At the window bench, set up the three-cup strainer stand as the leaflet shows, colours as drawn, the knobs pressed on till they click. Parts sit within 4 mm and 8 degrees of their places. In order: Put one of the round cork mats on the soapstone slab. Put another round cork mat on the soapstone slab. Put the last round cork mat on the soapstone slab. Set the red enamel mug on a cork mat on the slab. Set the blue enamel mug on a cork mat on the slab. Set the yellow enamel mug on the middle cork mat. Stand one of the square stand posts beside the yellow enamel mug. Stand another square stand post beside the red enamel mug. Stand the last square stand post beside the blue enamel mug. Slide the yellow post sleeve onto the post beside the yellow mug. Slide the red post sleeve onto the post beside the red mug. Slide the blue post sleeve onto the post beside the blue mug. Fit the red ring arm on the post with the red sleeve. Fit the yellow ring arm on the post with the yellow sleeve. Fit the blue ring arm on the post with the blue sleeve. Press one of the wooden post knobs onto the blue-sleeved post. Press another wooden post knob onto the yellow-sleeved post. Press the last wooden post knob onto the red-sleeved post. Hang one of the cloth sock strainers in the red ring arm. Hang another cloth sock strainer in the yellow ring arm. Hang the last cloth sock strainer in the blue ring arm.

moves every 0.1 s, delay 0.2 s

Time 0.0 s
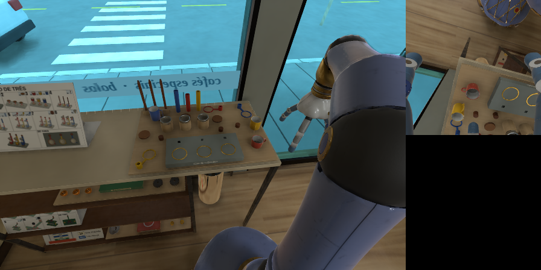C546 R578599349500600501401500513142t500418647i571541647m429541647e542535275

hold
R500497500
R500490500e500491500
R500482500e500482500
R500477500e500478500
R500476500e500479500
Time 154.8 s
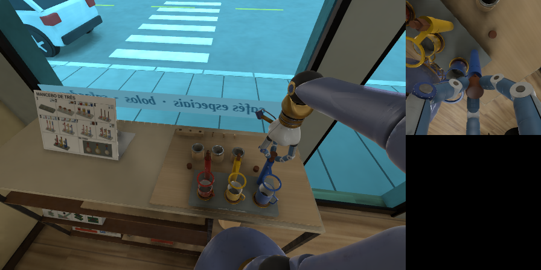C546 R556614337500600503599500517018t500485645i515509645m484509646e561535256

R500508500
R500510500
Ri471483479m529483479
hold
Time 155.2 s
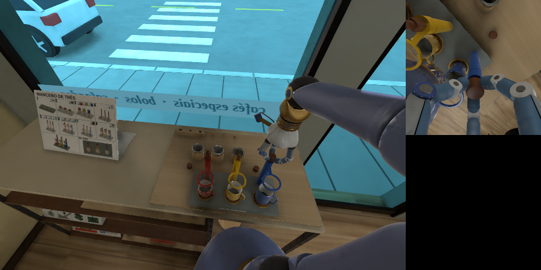C546 R556617338500600503599499517018t500485645i516509645m485509645e560534257

R501508500
hold
hold
R500502499
R500494499
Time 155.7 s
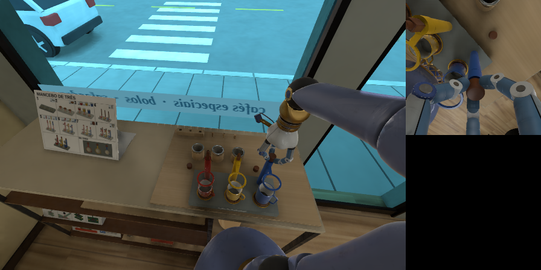C546 R557617338500600503599499517017t500487644i517507645m484507645e559534257

R500491499
R500489500i468486478m531486479
R500493500
hold
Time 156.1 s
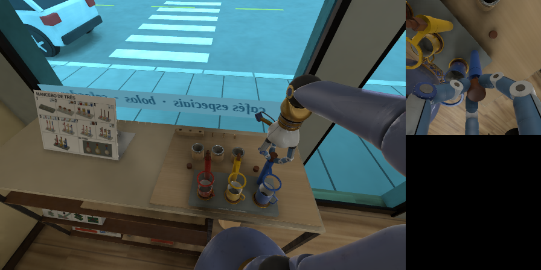C546 R556615337500600503599499517017t500487644i517507645m484507645e560534256

R500499500
Re504500500
Rt500519489m532487478
hold
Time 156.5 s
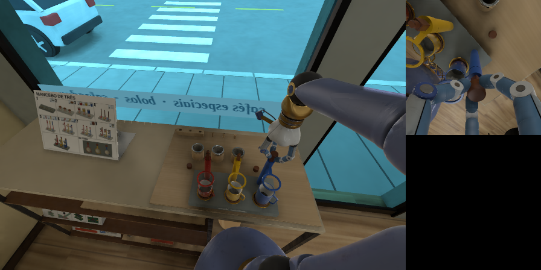C546 R556614337500600503599499517016t500487644i517508645m483507645e560534256

hold
R500504500t500516491i471487481m529489481
R500508500t500512494i476490486m525492486
R500508500t500510496i479492489m522494489
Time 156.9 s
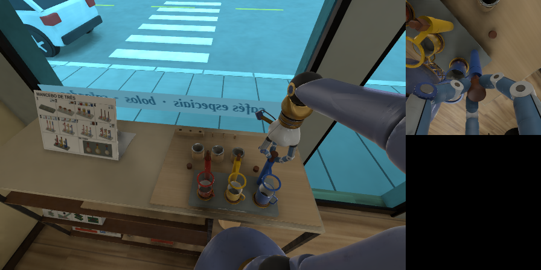C546 R556614337500600503599499517017t500488644i517508645m484507645e561535256

R500506500t500508497i481493491m519495491
R500503500t500506497i483495492m517496492
R500501500t500504497i485496493m514497493
Rt500502499i488497495m512498495
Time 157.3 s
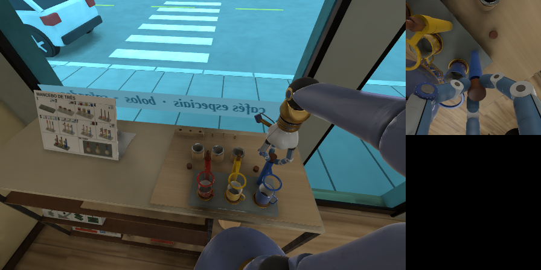C546 R556617337500600503599500517018t500487645i517508646m484509646e560534257

Rt500501500i489498496m510499496
Rt500501500i492499497m508499497
Rt500501499i497499499m503500499
Rt500500499i501500500m499500500
Rt500499500i501500500
R500499500t500498500i501501500m499501500
R500491500t500497500i501501500m498501500
R500482500t500493501i504503500m495503500
R501474502t500491501i504504500m495503500
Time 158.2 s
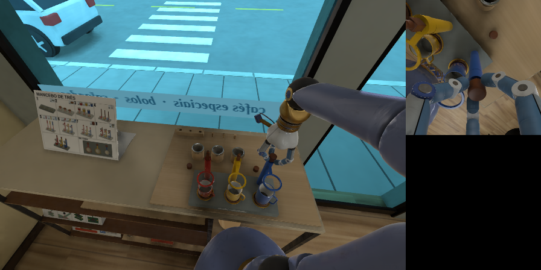C546 R556617337500600503599500517023t500484645i520509647m482510646e560534257

R501472506t500492501i503503500e499500503
R502483515499500500500t500495501i501502500e489499515
R503497525e493501526
R504512532499500500500e519509534
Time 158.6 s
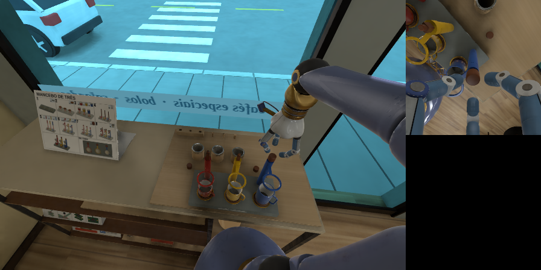C546 R557606340500600503599500517036t500475646i523513647m477513646e560534256

R506525534499500500500t500499500
R506537531
R502544526500500499500
R501548517
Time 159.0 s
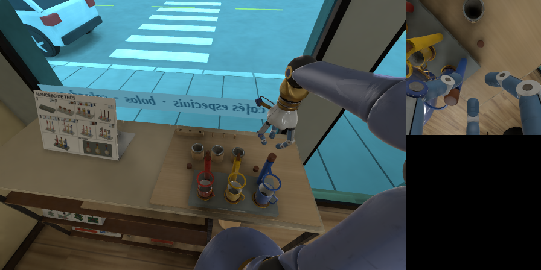C546 R559613353499600500599501517037t500473646i523513647m476513646e566538270

R501550509
R500551504
R499551501
R500549500
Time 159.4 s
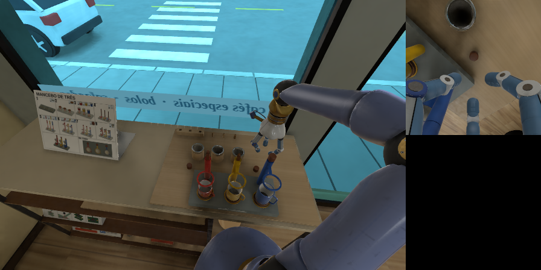C546 R559634359500600500599500517038t500473646i523513647m476513646e575546282

R500545499
R499534499
R499523499
R500512500
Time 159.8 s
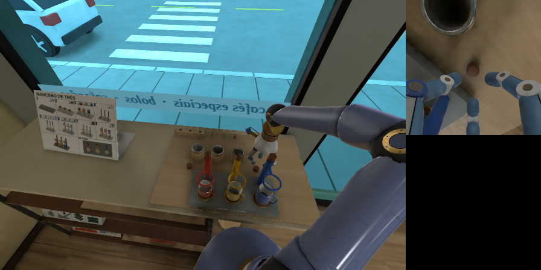C546 R559654359500600500599500517038t500473646i523513647m476513646e580552290

hold
hold
R500500499
R500501499
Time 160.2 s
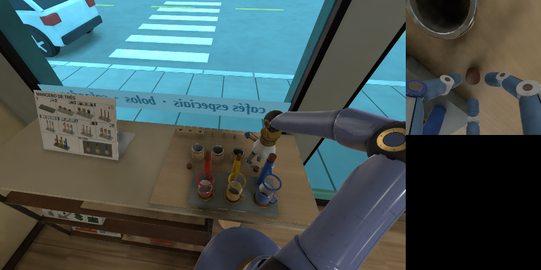C546 R559659360500600501599500517038t500473646i523513647m476513646e582555292

R500507500
R499514500
R499517500
R500516500
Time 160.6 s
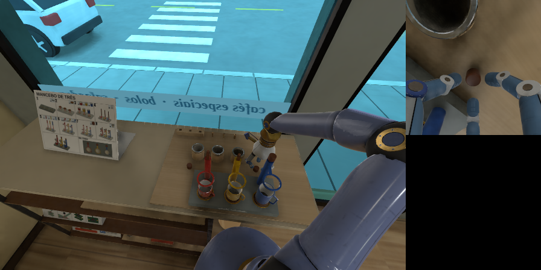C546 R559661359500600501599500517038t500473646i523513647m476513646e582555293

R500510500
hold
R500500500
hold
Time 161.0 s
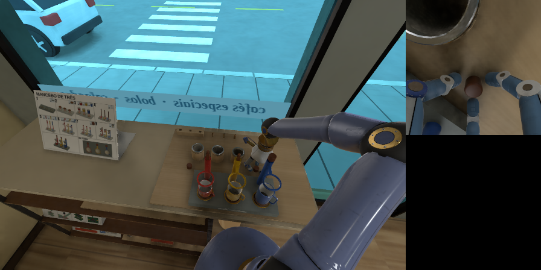C546 R559667359500600501599500517038t500473646i523513647m476513646e583558296

Rt500501500i498499500m502500500
Rt500507500i493496500m506497500
Rt500511500i489494500m510495500
Rt500511500m510495500
Rt500505498i492496496m508496497
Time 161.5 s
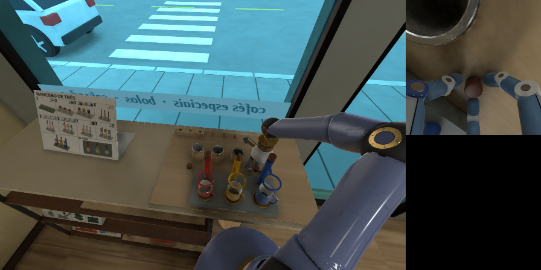C546 R559667359500600501599500517031t500477646i520511647m479512646e583558296

Rt500513493i481489488m518489489
R500499500t500521487i472484478m528484479
R500492500t500522487i472484479m528484479
R500483500t500523487i472484479m529484479
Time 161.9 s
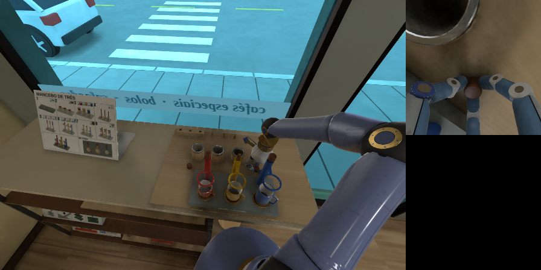C546 R559666359500600501599500517019t500482646i515508646m484508646e583558296

R500471500t500523487
R500462500i472483479m529484479
R500455499
R500451499
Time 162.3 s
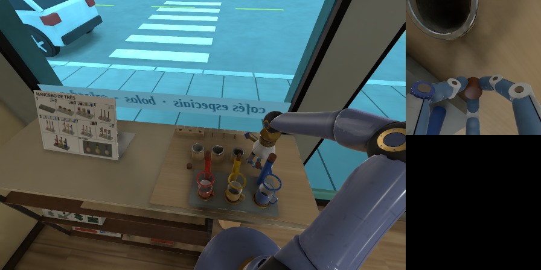C546 R559657359500600501599500517018t500483645i514508645m484508645e582555292

R499450500
R498450499
R493451496
R487453492
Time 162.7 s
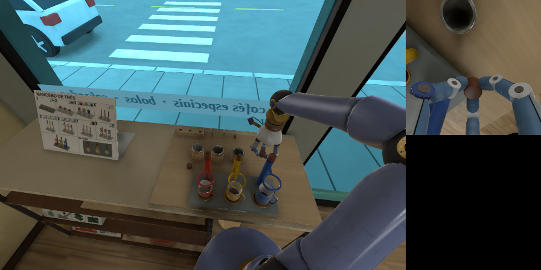C546 R559636359500600501599500517018t500483645i514508645m484508645e578548284

R478459487m530485478
R470467482500500500500
R463477478
R460485476500500500500
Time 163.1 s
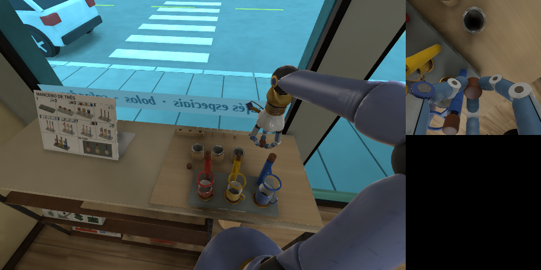C546 R551617355500600502599500517018t500483645i514508645m484508645e570541276

R462491477501500500500
R466494479i473482479e475491481
R476498485e489496489
R487502491
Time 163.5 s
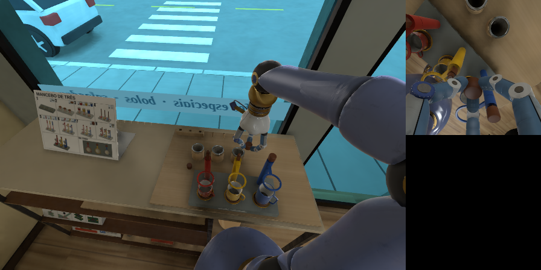C546 R534610344501600504598498517018t500483645i514508645m485508645e554534264

R494502496
hold
hold
hold
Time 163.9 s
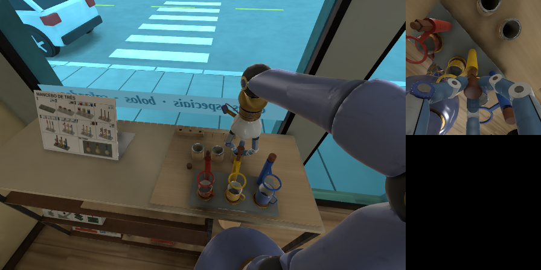C546 R530611342501600503599499517018t500483645i514508645m485508645e553533263

R500505499500500501500
R499509499
R499510499501500500500
R500510500
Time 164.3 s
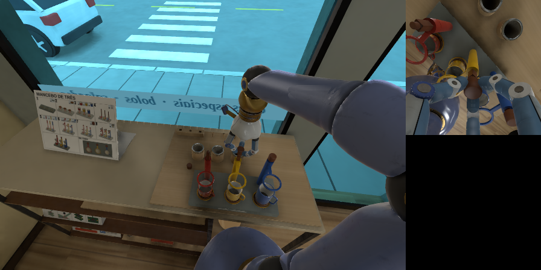C546 R530612341500600503599500517018t500483645i514508645m485508645e553533263

R500509500
R500508500
R500507500
R500509500
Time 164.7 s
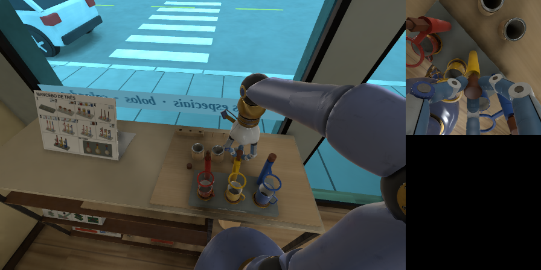C546 R529617341500600504599499517018t500483645i514508645m485508645e551533263

hold
R500507500i470484478m528484480
hold
hold
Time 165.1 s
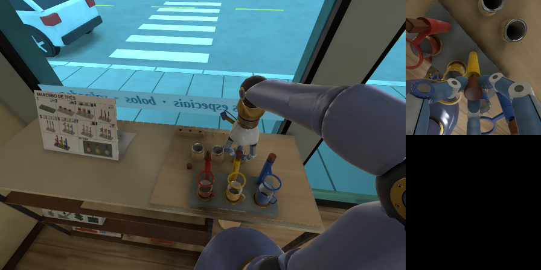C546 R529618342500600504599499517017t500483645i515507645m486509644e550533264

R501501500
R501496499
R501493499
R500491500
R500493500
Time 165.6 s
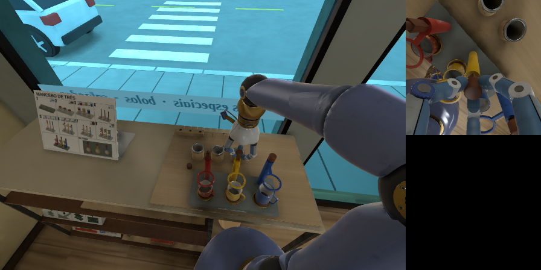C546 R530617341500600504599499517018t500483645i515507645m486509645e551533263

hold
hold
hold
hold
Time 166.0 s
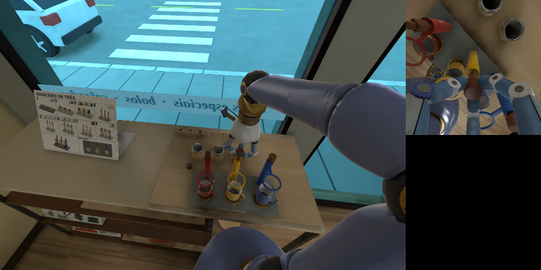C546 R529614341500600504599499517017t500483645i515507645m486508645e551533263

hold
R500500500
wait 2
R500504500t500519490i475486483m524487484e502501501
R500508500t500516492i479487487m521489487
R500508500t500514493i481489489m519491489
R500506500t500512494i483490490m517492491
R500504500t500511495i484491491m515492492
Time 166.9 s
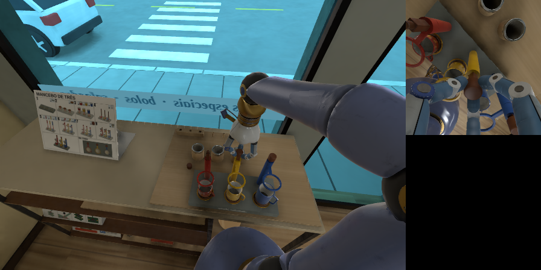C546 R529616341500600504599499517018t500483645i515507645m486509645e551533263

R500503500t500510495i485492492m514493493
Rm513493493
Ri486493492
Rt500510496
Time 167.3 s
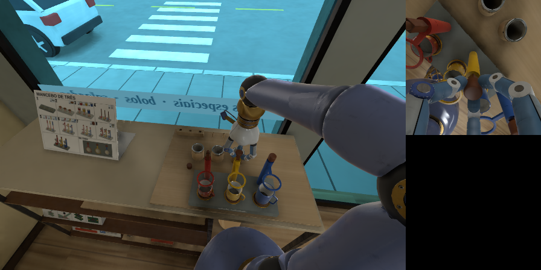C546 R529617342500600504599499517019t500482646i516507646m486509645e551533263

Re492499498
Rt500511495i484492492m514492493e484498497
Rt500509496i488494494m511494494e483498497
Rt500503499i496498499m504498499e487498498
Rt500499500i501500500m499500500
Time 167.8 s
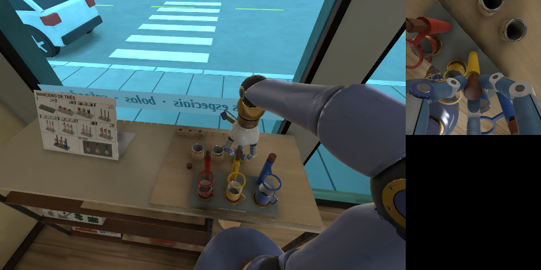C546 R529617342500600504599499517019t500482646i516507645m486509645e546533263

Ri501501500m499501500
R500500500t500498500i501501500m499501500
R500491500t500498500i501501500m498501500
R500480500t500494500i505503500m495502500
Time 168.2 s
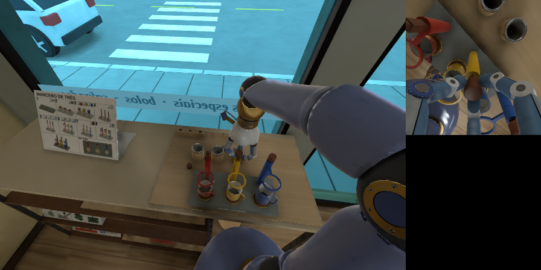C546 R529618341500600504599499517022t500480646i518507646m485510645e544532262

R499472500500499500500i505504500m494503500
R495470502499496500500i504504500m495502501
R486479506499490500500t500498501i502503501
R477490510499483500500m498501502e444499503
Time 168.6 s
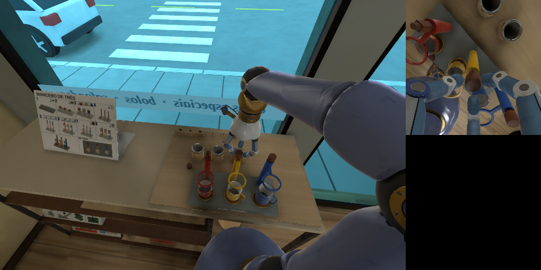C546 R529609342500600504598499519033t500475646i522511646m480512645e549533262

R468501515500476500500m498501501e423505507
R462510519500471500500i500501500e431511515
R460513521500469500500
R460514520499468500500
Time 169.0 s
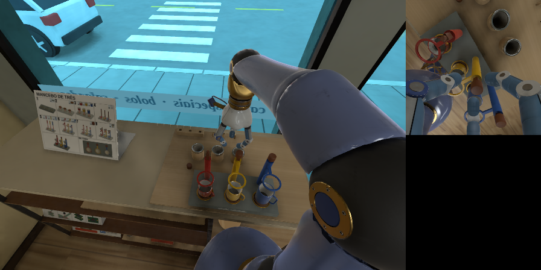C546 R518606347499600503589499546037t500473647i523513647m477513647e522535266

R458515520500468500500
R458517520500468500500
R461523519500469500500
R463531517500471500500
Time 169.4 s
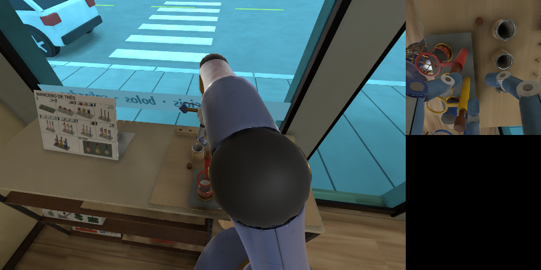C546 R502611354500600501562499578038t500473647i523514647m476514647e511540273

R469539514501477500500e478518518
R477546511501483501500e480518515
R487550506501489501500
R494551503501495500500
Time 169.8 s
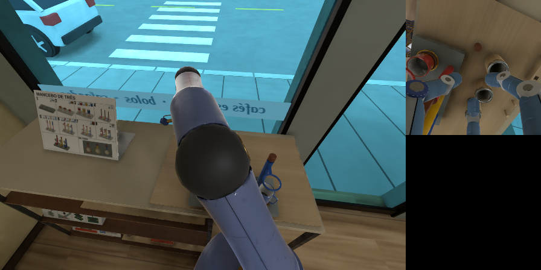C546 R486625361501600500525500597038t500473647i523514647m476514647e500548283

R498550501501498500500
R499547501
R500536500
R500523499
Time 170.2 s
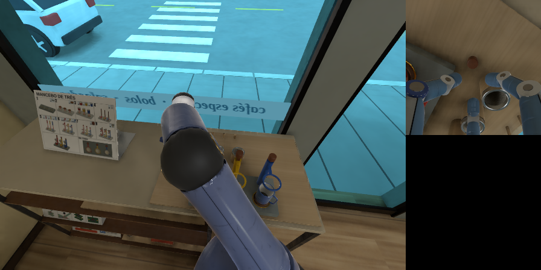C546 R482647363501600500514500599038t500473647i523514647m476514647e494555289

R501511499
hold
R500500500
hold
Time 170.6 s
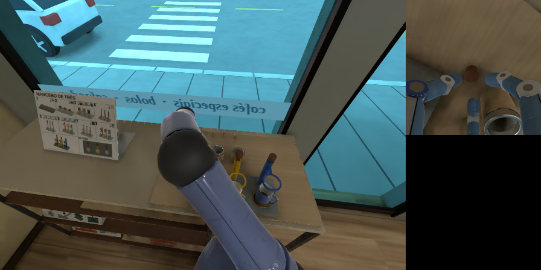C546 R482659363500600500514500599038t500473647i523514647m476514647e492558292

hold
hold
R499508498
R497516496e493507502
R498518498e493508503
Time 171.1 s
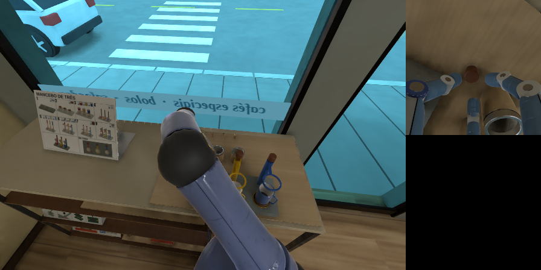C546 R482660363500600500514500599038t500473647i523514647m476514647e492559292

R500516499e495507504
R501510500
hold
hold
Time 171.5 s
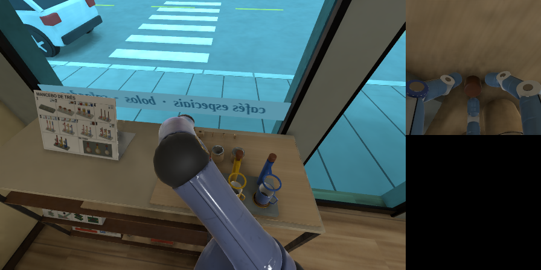C546 R481667362500600500514500599038t500473647i523514647m476514647e489561293

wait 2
Rt500503500i498498500m503498500
Rt500509500i493496500m508495500
Rt500512500i490494500m511494500
Rt500504498i496498498m505497498
Rt500512494i485491492m515491492
